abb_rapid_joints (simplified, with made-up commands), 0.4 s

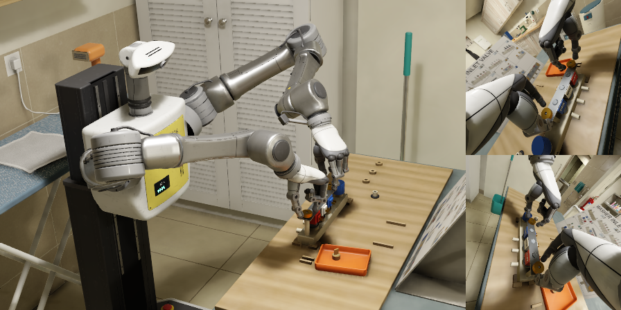R joints 113 68 -98 119 107 -39 12, 599 -100 109, 1 2 -100, 51 86 2, 16, tips 15 28 134, 17 73 135, 7 47 73, -11 45 64. L joints 109 63 -92 126 75 -51 61, 595 56 110, 3 0 -100, -81 58 -3, 17, tips 15 -27 134, 17 -74 135, 7 -47 74, -11 -44 67. Torso joints 534. Base. Camera 1183 -1477 954, -45 79 -42, 88 47 -6
T_ROB_R: MoveAbsJ [113.1,68.3,-97.6,118.9,106.6,-38.7,11.9], v10, fine, tool0;
T_ROB_R: g_MoveTo 16.4;
T_ROB_R: Set_thumb [14.8,27.5,133.9];
T_ROB_R: Set_index [16.9,73.2,135.4];
T_ROB_R: Set_middle [7.3,47.2,72.5];
T_ROB_R: Set_ring [-10.6,45.1,63.9];
T_ROB_L: MoveAbsJ [108.9,62.9,-92.1,125.9,75.2,-51.0,60.9], v10, fine, tool0;
T_ROB_L: g_MoveTo 16.7;
T_ROB_L: Set_thumb [14.8,-27.5,133.7];
T_ROB_L: Set_index [16.8,-73.5,135.4];
T_ROB_L: Set_middle [6.7,-47.1,73.7];
T_ROB_L: Set_ring [-10.7,-43.5,67.5];
Set_torso [534.4];
Set_base [0.0,0.0,0.0];

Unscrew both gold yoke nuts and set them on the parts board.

T_ROB_R: MoveAbsJ [116.7,66.1,-103.5,129.2,70.0,-52.3,78.8], v150, fine, tool0;
T_ROB_R: Set_thumb [15.1,27.2,133.8];
T_ROB_R: Set_index [15.9,74.0,135.4];
T_ROB_R: Set_middle [6.3,47.2,78.5];
T_ROB_R: Set_ring [-10.6,43.8,70.5];
T_ROB_L: MoveAbsJ [98.3,61.8,-76.1,112.3,112.2,-50.7,-5.2], v200, fine, tool0;
T_ROB_L: g_MoveTo 16.0;
T_ROB_L: Set_thumb [14.3,-27.4,133.7];
T_ROB_L: Set_index [16.7,-72.6,135.0];
T_ROB_L: Set_middle [6.6,-45.1,77.7];
T_ROB_L: Set_ring [-10.7,-44.0,70.5];
Set_base [-0.1,0.0,0.0];
